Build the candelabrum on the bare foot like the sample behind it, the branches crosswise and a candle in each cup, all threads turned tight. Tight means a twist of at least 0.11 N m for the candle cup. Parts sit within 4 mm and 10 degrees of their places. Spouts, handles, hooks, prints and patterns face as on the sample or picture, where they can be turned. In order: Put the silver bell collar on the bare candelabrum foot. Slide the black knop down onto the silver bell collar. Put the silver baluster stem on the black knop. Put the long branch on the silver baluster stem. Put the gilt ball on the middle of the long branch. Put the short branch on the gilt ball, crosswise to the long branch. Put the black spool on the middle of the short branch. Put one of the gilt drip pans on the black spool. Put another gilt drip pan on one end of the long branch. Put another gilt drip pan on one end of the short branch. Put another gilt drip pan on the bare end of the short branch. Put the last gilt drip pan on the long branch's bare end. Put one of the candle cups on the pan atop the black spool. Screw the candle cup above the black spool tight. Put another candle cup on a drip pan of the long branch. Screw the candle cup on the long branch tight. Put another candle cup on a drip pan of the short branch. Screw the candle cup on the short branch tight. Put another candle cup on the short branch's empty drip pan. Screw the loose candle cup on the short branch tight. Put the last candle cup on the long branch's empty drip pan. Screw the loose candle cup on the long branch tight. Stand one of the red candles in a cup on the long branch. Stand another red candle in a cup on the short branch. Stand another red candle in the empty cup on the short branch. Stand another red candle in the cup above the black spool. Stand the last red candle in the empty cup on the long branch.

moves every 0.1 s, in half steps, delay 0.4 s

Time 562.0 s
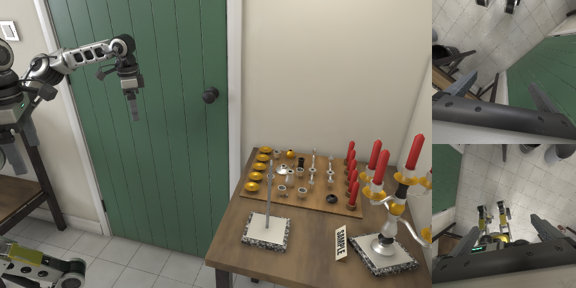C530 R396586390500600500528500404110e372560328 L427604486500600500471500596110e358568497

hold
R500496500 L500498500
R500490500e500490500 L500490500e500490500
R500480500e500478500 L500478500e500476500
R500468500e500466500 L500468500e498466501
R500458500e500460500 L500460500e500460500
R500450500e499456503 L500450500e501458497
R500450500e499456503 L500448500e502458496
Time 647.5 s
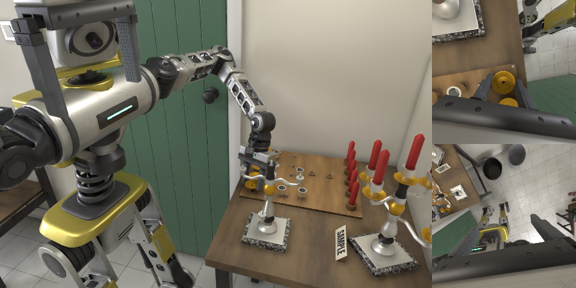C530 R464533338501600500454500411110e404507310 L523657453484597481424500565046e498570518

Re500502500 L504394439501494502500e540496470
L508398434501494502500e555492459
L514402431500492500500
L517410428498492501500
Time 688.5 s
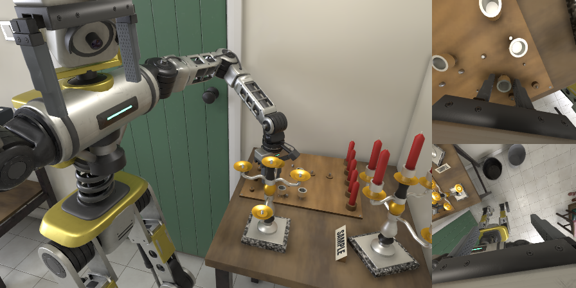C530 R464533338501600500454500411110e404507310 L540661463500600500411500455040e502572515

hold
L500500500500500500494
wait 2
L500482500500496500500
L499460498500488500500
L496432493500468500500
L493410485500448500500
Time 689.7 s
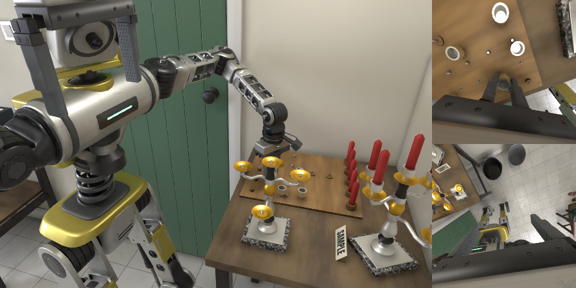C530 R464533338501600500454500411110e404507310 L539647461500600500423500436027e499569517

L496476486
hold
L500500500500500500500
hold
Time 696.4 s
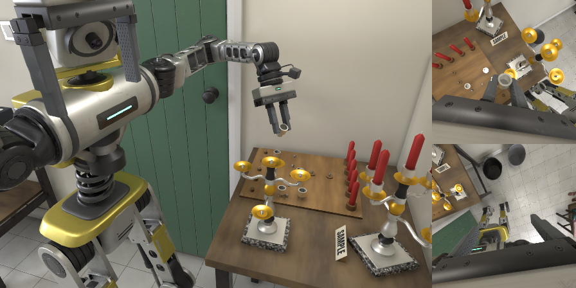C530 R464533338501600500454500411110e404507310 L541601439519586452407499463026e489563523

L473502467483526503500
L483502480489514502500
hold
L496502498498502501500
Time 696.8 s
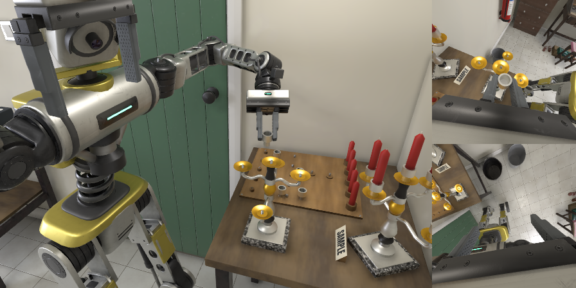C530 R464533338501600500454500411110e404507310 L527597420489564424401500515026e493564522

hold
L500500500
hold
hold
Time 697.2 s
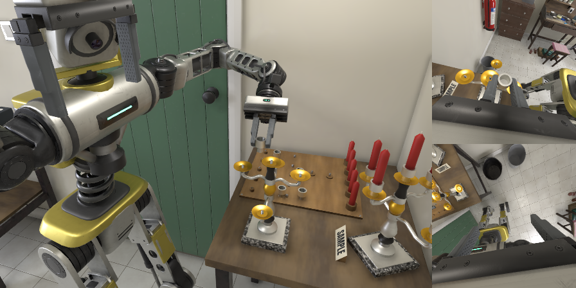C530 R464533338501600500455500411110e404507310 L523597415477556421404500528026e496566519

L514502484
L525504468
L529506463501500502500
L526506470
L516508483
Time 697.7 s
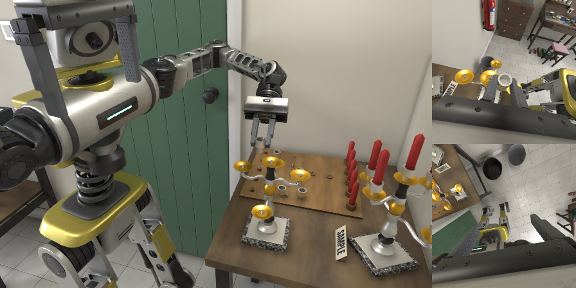C530 R464533338501600500455500411110e404507310 L523597415477556421404500528026e497566519

L506512494
L500514500
L498514501
hold
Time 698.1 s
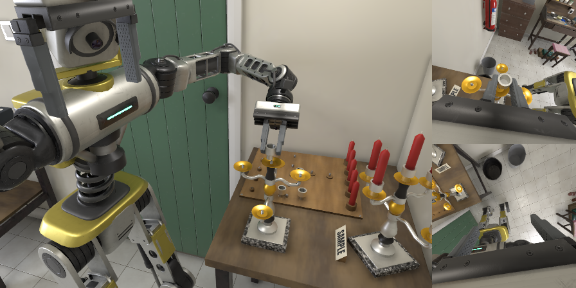C530 R464533338501600500454500411110e404507310 L529599408476556421404499528026e504569514

hold
L501514502
hold
L501512502
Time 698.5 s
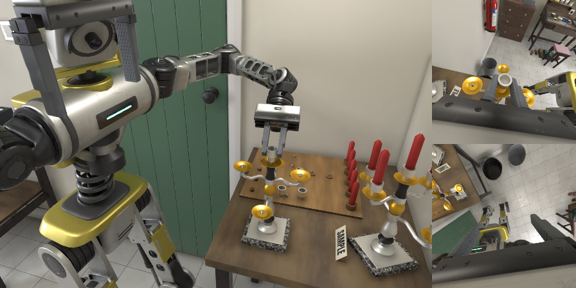C530 R463533338501600500455500411110e404507310 L529600407477555420404500528026e505569513

L500502504
L497490507
L489486516502500499500
L478488525
L475494527
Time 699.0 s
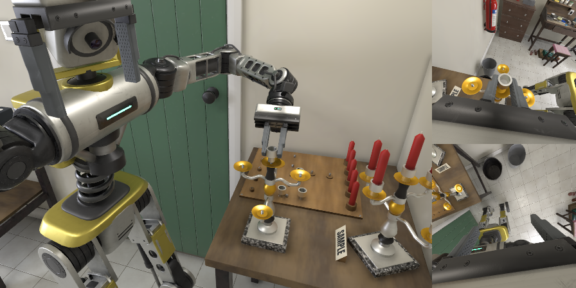C530 R464533338501600500454500411110e404507310 L529600408476556420404500528026e505569513

L480496524
L485498518
L488498512
L494500506
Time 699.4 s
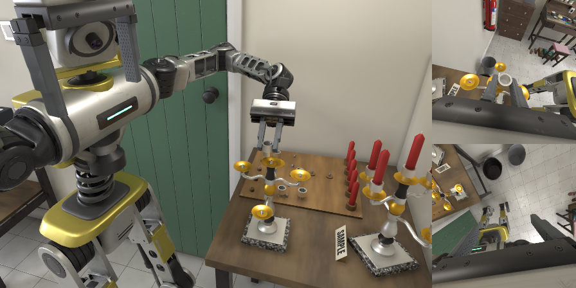C530 R464533338501600500455500411110e404507310 L526598411477557421404500528026e502568516

hold
L500500500
hold
hold
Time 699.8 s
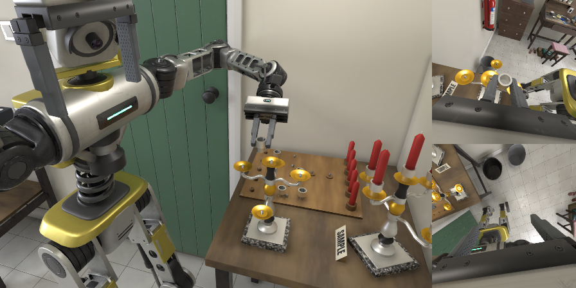C530 R464533338501600500455500411110e404507310 L523597415477557421404500528026e497566519

L512502485
L526504470
L530506465
L527506472
L514510484
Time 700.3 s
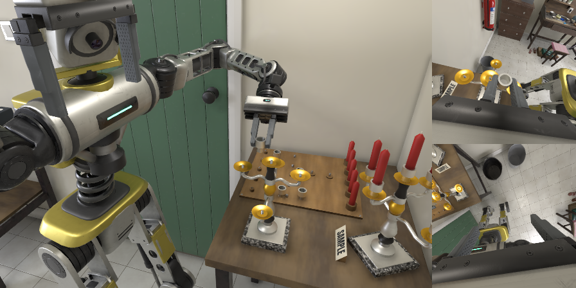C530 R464533338501600500455500411110e404507310 L523597415477557421404500528026e497566519

L504514495
L500514500
L500512500
hold
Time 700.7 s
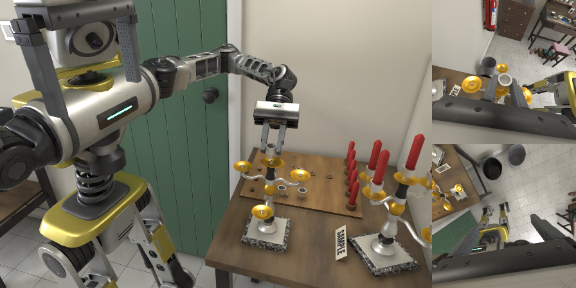C530 R464533338501600500454500411110e404507310 L529599408476557421404500529026e504569514

L498502501
hold
hold
L498504501500500500510
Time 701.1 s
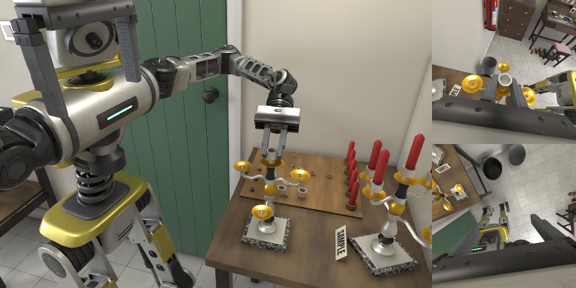C530 R464533338501600500454500411110e404507310 L529601408477556421404500528026e505570513

L498504501500500500508
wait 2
L500498500508502498500
L500498500520502495500
L499502498536500490500
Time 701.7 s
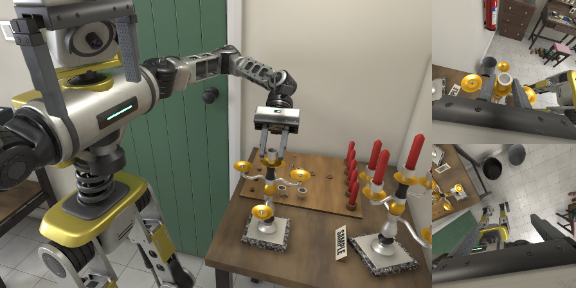C530 R464533338501600500455500411110e404507310 L529602408477556421404500528034e505570513

L500506500550500486500
L501508502562500483500e559480440
L502506503567500480500
L503502505567500480500
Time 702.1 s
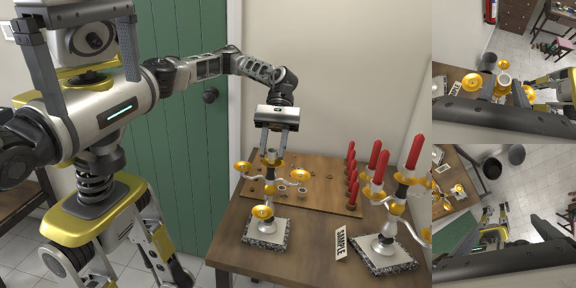C530 R464533338501600500454500411110e404507310 L529602408478565427404500529034e506570512

L503500505563498480500
L503498505553498484500
L502498503539500488500
L499500503524500493500
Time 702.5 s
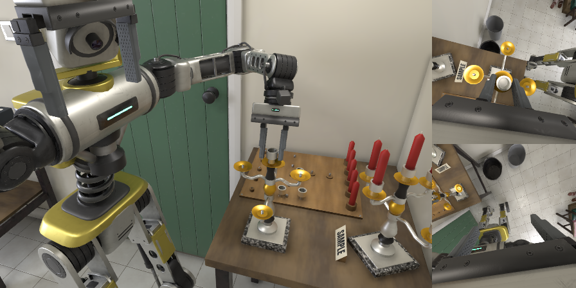C530 R464533338501600500454500411110e404507310 L529603408489592463404500529034e517566500

L498500501511500498500
hold
hold
hold
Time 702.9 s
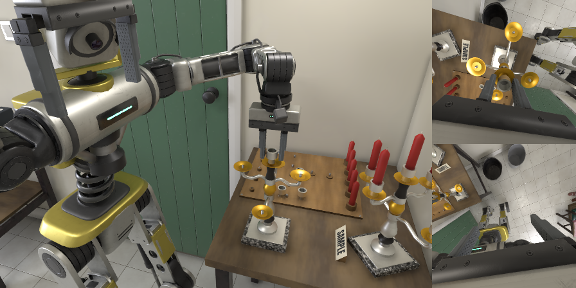C530 R464533338501600500455500411110e404507310 L530603409500600498404500528034e527560483

L500504500500548500487
L500504500500598500500
L500502500500616500500e500502500
L498502501498618501500
L498502501500618500500
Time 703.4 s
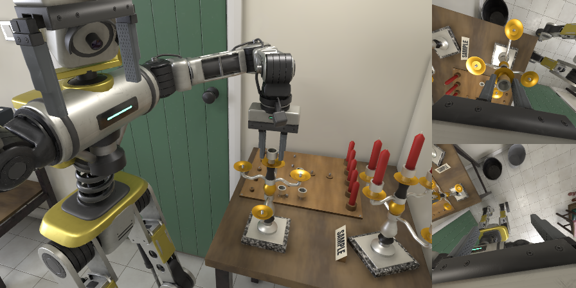C530 R464533338501600500455500411110e404507310 L529602409500600500404500528034e527560480

L498502501500618500494
L498502501501618502500
L498502501501618502500e500498500
L498502501500616500500
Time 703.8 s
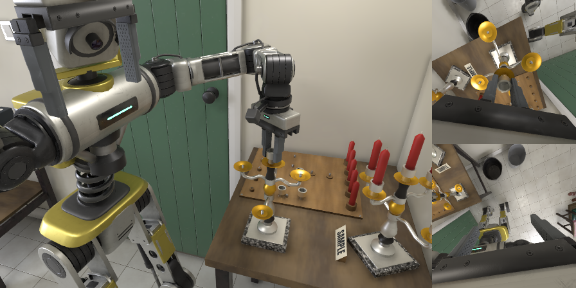C530 R464533338501600500454500411110e404507310 L530603409500600500452500587026e527561480

L498502501500616500500
L498502501500618500500
L498502501500608500510
L498500501500554500508
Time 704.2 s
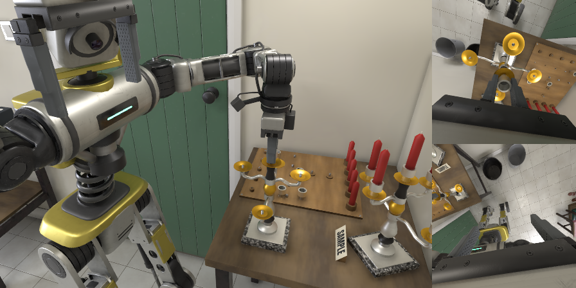C530 R464533338501600500454500411110e404507310 L530603409500600500536500593026e528562480

L500498500500492500500
L502498499500438500500
L502498499500404500500
L500498500500390500500e499492503
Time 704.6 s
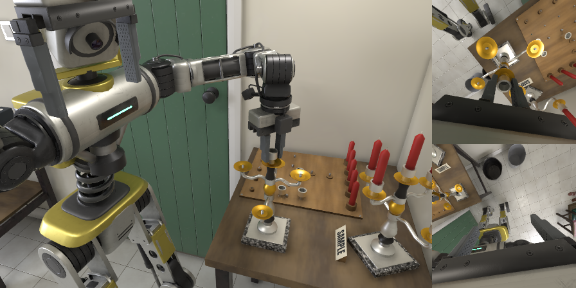C530 R464533338501600500454500411110e404507310 L529603409500600500593500536036e528563480

L500500500500390500500
L500500500500390500500
L500502500500388500500e499492498
L500500500500388500500
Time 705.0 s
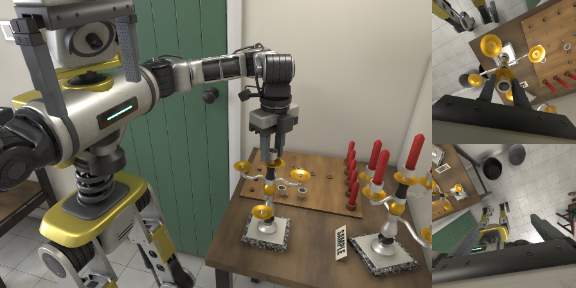C530 R464533338501600500454500411110e404507310 L530603409500600500576500565034e528563480

L500500500500388500500
L500500500500390500500
L500500500500390500500
L500500500500388500500e498488501
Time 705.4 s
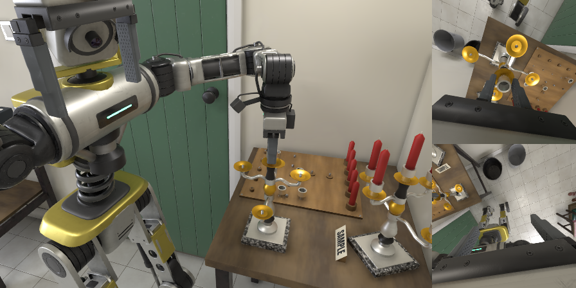C530 R464533338501600500454500411110e404507310 L529603409500600500504500600034e528561480

L500500500500388500500
L500498500500390500500
L500500500500390500500
L500500500500388500500
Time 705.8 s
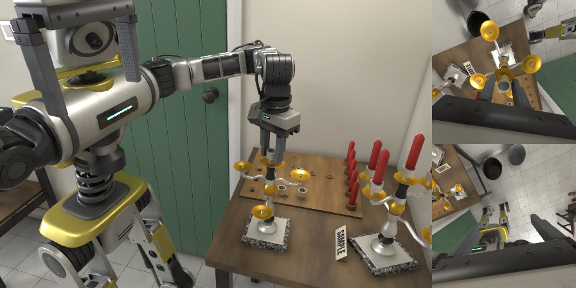C530 R464533338501600500455500411110e404507310 L530603409500600500430500571034e528561480

L500500500500388500500
L500500500500390500500
L500500500500390500500e498488501
L500500500500388500500
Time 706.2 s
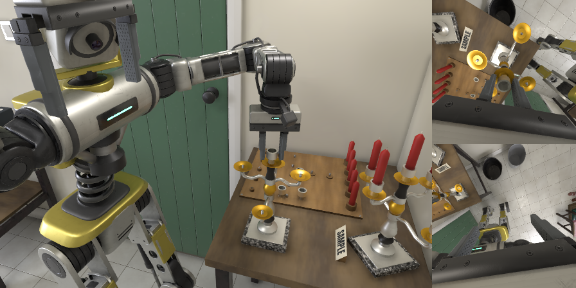C530 R464533338501600500455500411110e404508310 L529603409500600500400500497034e527559480

L498500501500388500500
L500500500500390500500
L500500500502394499500
L500500500502414499500
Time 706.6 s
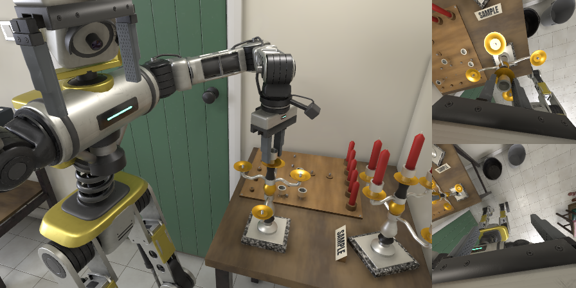C530 R464533338501600500455500411110e404507310 L530603409500600500443500418034e527557481

L500500500500440500500
L500500500500468500500
L500500500500488500500
L500500500
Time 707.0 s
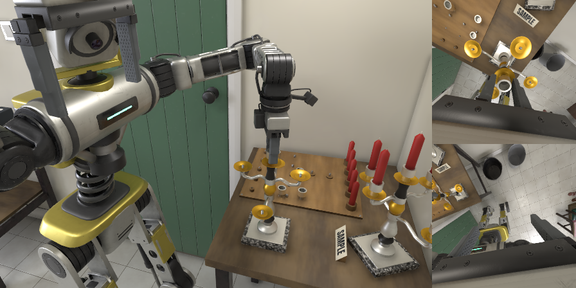C530 R464533338501600500454500411110e404507310 L529603409500600500518500402034e527557481

hold
L500500500500508500487
L500502500500546500500e499498503
L500504500500586500500
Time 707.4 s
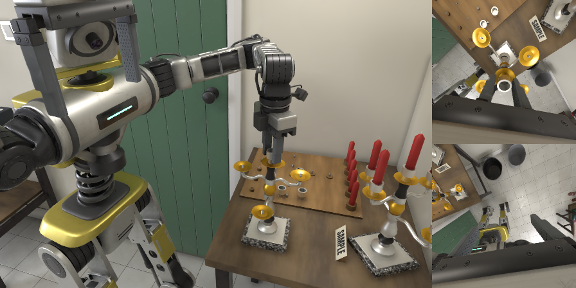C530 R464533338501600500454500411110e404507310 L529603409500600500538500407034e527556481

L500504500500606500500
L500504500500608500494
L500504500500608500500
L500504500500610500500e500504500
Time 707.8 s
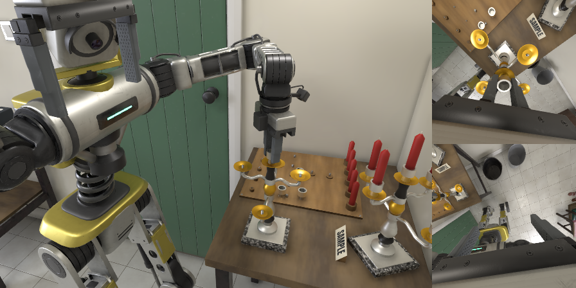C530 R464533338501600500454500411110e404507310 L530603409500600500525500403026e527556481

L500504500501610502500
L500504500501610502500
L500504500500610500500
L500504500500610500500
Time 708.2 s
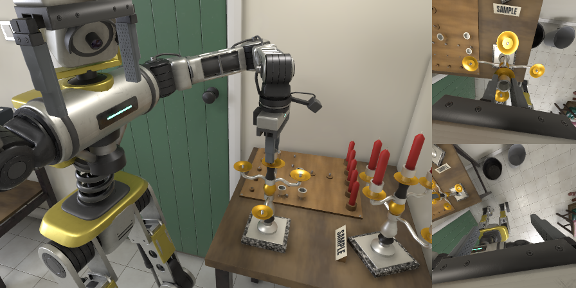C530 R464533338501600500455500411110e404507310 L530603409500600500449500414026e527558481

L500504500500610500500e500502500
L500504500500608500500
L500504500500608500500
L498504501500610500500
